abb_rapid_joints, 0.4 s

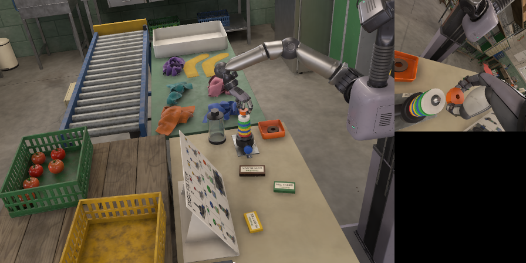R joints 127 29 18 59 -8 -99 -137, 496 -251 206, 1 1 -100, -69 73 0, 31, tips 13 17 104, 20 61 105, 5 60 105, -8 36 47. Torso joints 772. Base. Camera 750 1170 1093, -2 -83 -56, -99 10 -10
MoveAbsJ [126.6,29.4,17.7,58.9,-7.5,-98.7,-137.3], vmax, fine, tool0;
g_MoveTo 31.4;
Set_thumb [13.0,16.9,104.4];
Set_index [19.7,61.2,105.2];
Set_middle [5.4,60.5,105.2];
Set_ring [-8.2,36.3,47.2];
Set_torso [771.7];
Set_base [0.0,0.0,0.0];

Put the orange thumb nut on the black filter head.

MoveAbsJ [123.6,28.9,18.2,53.3,-12.7,-105.3,-148.2], vmax, fine, tool0;
g_MoveTo 16.4;
Set_thumb [13.0,31.8,101.4];
Set_index [18.7,55.2,104.2];
Set_middle [5.4,52.5,103.2];
Set_ring [-8.2,36.4,47.2];
Set_base [0.1,-0.1,0.0];
